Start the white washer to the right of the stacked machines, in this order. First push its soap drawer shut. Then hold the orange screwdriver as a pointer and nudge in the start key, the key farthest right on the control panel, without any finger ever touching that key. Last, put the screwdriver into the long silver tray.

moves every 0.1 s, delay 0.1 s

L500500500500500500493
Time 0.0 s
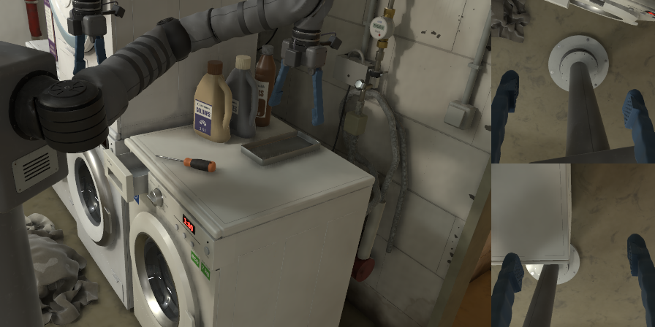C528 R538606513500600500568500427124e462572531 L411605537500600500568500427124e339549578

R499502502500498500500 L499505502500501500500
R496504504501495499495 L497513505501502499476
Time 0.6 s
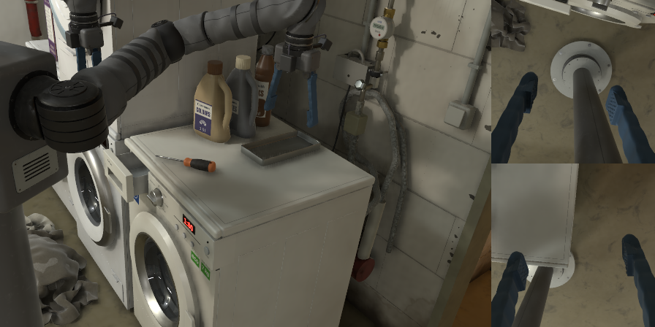C528 R535610517503600504579501438113e459574533 L409615542504600503564500423084e336553581

R469538536512461496500 L487562525504511494500
R466540539514458497494 L487562526504511493481e468541514
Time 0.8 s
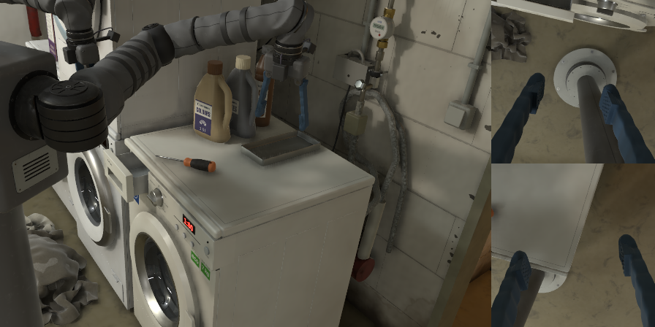C528 R530616522504599511590502456106e453577535 L407626546508600506559500419066e331559584

R464541541515456499500 L487563526504510493500e466543512
R463542541515456501493 L487563525505510492481e465543509
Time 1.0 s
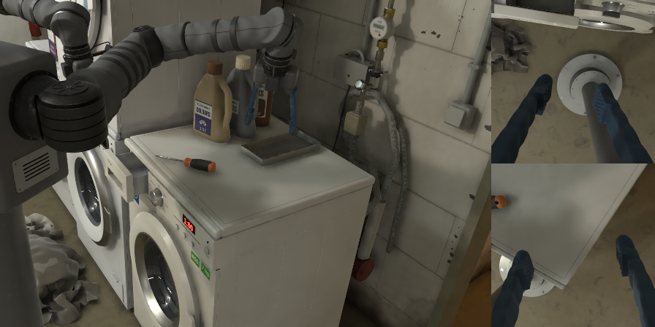C528 R524623529501598520598503481100e446579537 L405637551512599507553499415049e326566586

R462542541514456503500 L487562525504510493500e464541505
R462542540514456504494 L487562525504511492482e462541502
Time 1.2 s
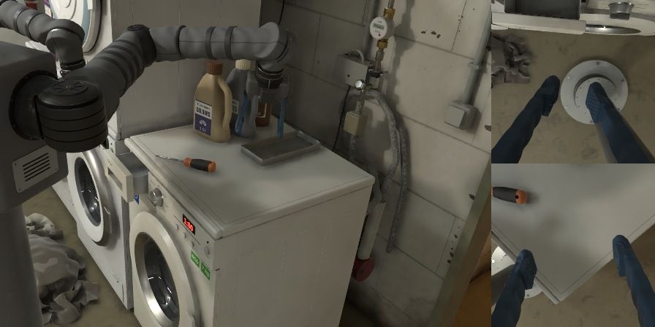C528 R517631536494596528600504507093e442579537 L403648555517598509548500412031e320574588

R462541540514455506500 L488562526504511492500e462541499
R461542540513455508493 L489563525504510492491e463541497
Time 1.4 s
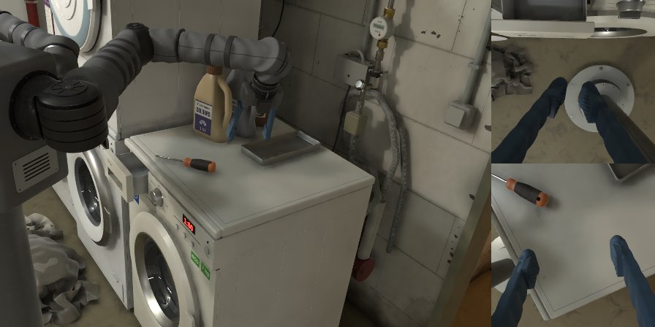C528 R510638543483593533594506534087e440578537 L400659560522597510542499409015e313581588

R462541539512456510500 L492562525503510493500e468540495
R462540538510457511496 L497560524503509493495
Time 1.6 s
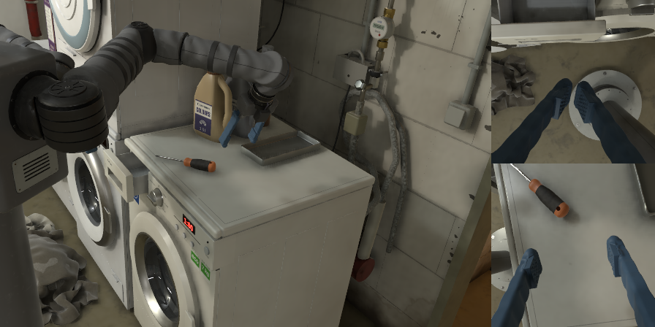C528 R504646550469589533581507558080e441577537 L399670564527596510537500407005e307588588

R466536533508461511500 L503556523502508494500
R471531528506467510500 L510553521502507495500e498526497
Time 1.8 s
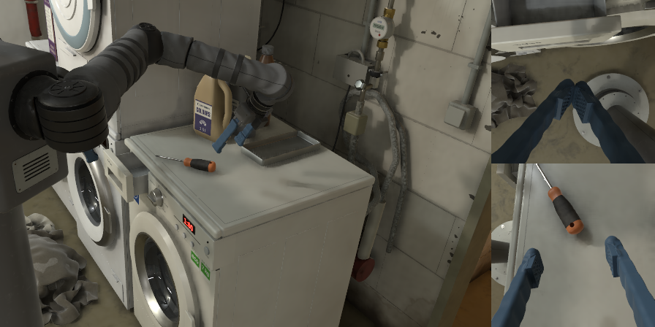C528 R497653556455585528563508578076e444578537 L398680568531595510531500405000e302595587

R478524521504475508500 L512543518502505496500e507516499
R485516515503483505500 L513531513501503497500e510510500
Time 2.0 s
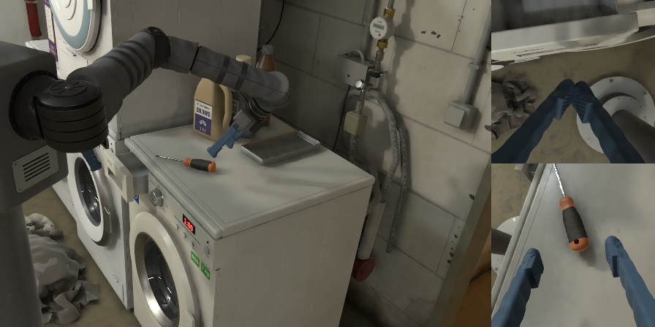C528 R492658561445581520545509589076e448579536 L400689571534594509527500404000e301600586

R491509508502490503500 L509518508e507507500
R496504503 Le504504500
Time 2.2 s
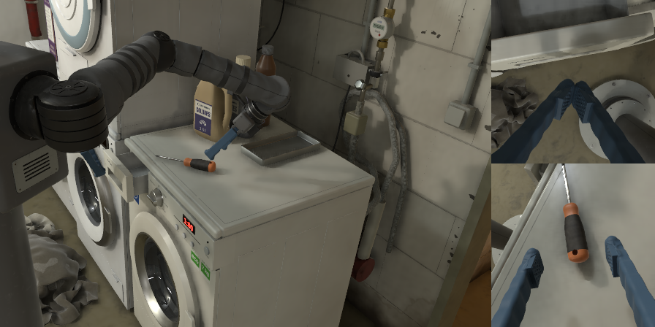C528 R490660563441579515536509593076e451581536 L402694574535593509526500403000e303602586

L502503502501500499500
hold
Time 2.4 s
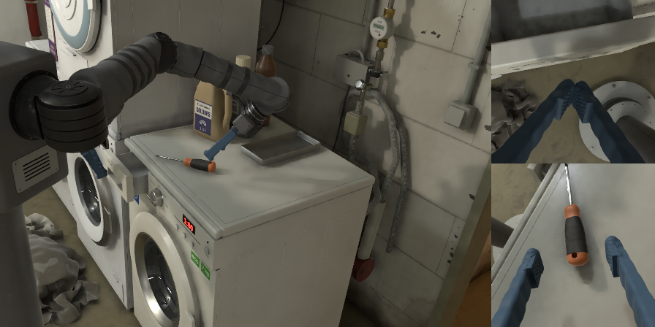C528 R489661564439578514534509594076e452582535 L402695574536593509525500403000e304603586

hold
hold
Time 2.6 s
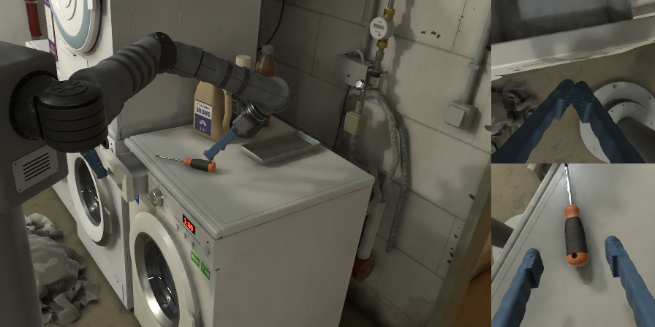C528 R489661564439578515534509594076e452582535 L403695574536593510525500403000e304603586

R496505502500501500494 L504500503
R492511503500501500485 L509500506
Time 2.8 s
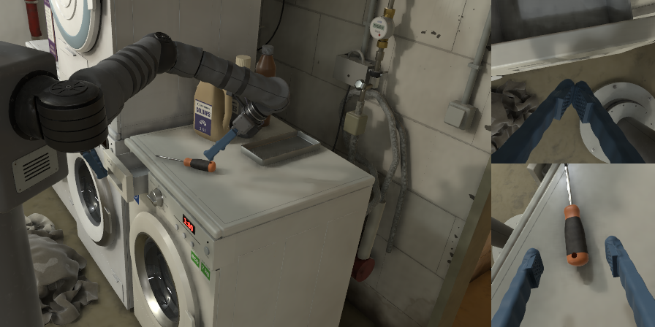C528 R489661564440578515534509594076e452582536 L403695574536593510525500403000e304603586

R486520505 L517500511e518493504
R482525506500501500479 L523500516e526488505
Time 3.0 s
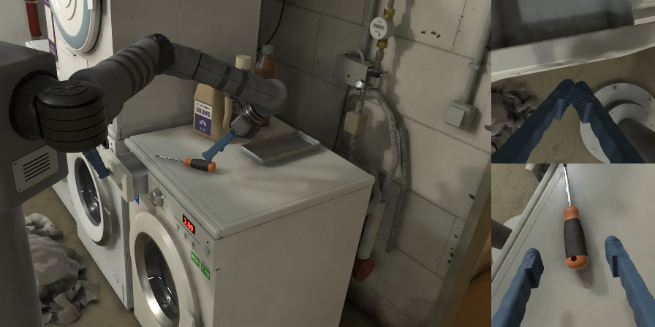C528 R487663564440578515535509593076e451583536 L404696575536593510525500403000e305603586

R480527506 L528500519e529489504
R481526506500501500489 L530500520
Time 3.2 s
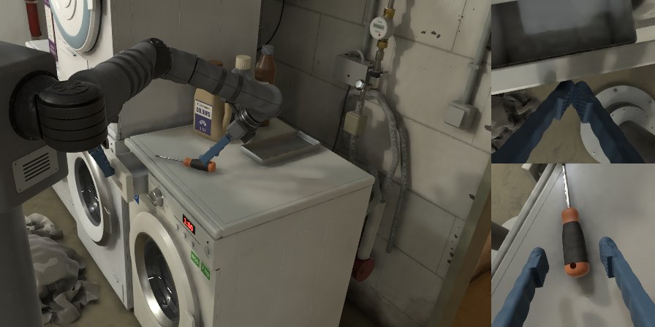C528 R484668565440578515535509593055e448586536 L408696578536593510525500403000e309602587

R485520504 L530499521
R490515503500500500495 L528499520
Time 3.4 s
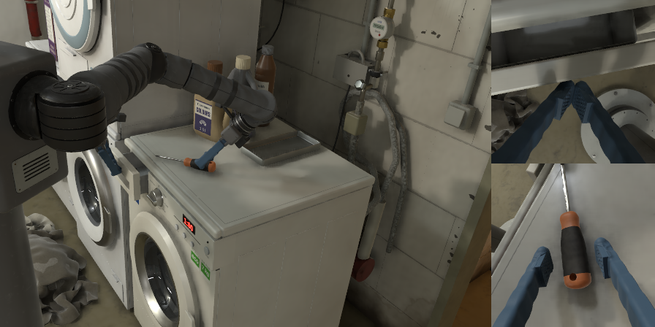C528 R481672566440578516535509593052e446589537 L413696582536593509525500403000e314600588

R494508502 L522499516
R497504501500500500460 L516499512
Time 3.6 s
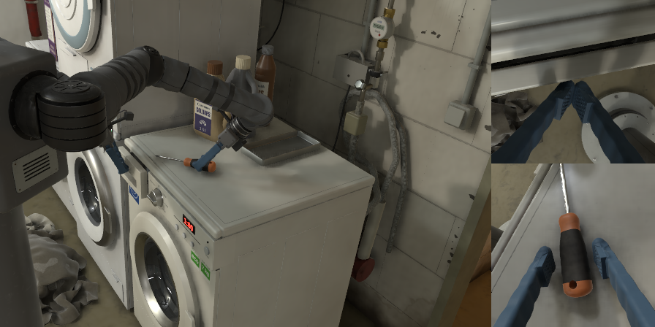C528 R479675567440578515535509593047e444592537 L418696585536593509525500403000e318600588

R499501500500500499460 L511499508
R500500500500500499467 L507500505
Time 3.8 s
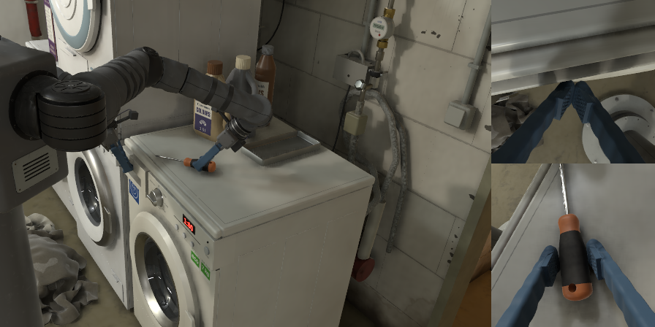C528 R479675567440578515535509593033e443592537 L421696587536593509525500403000e321600588

R500500500500500500500 L504500503
hold
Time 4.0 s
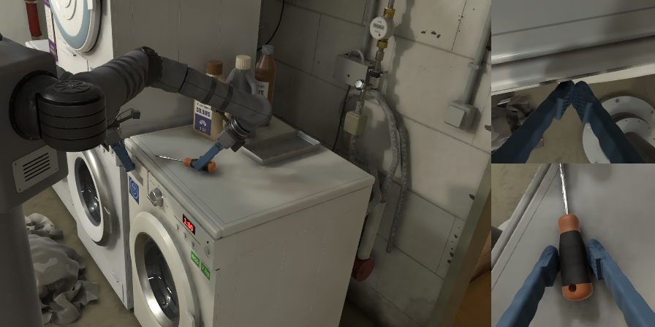C528 R479675567440579515535509593033e443592537 L422695588536593510525500403000e322600588

hold
hold
